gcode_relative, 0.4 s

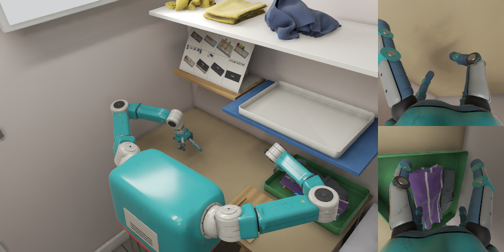R 574 -238 114, 60 -4 -80, 50 -75 42, 126, tips 0 -73 123, 73 0 123, 0 73 123, -73 0 123. L 421 271 95, 28 -2 -96, -96 -4 -28, 47, tips 0 30 123, 96 0 108, 0 -30 123, -92 0 112. Base. Camera -451 -660 1153, 56 58 -59, 67 -74 -8

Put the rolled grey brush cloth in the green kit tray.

T1 G91 G1 X-4.6 Y12.1 Z1.2 A0.0 B-0.8 C-0.1 S126.1
T2 G91 G1 X0.0 Y0.0 Z0.0 A0.0 B0.0 C0.0 S47.5
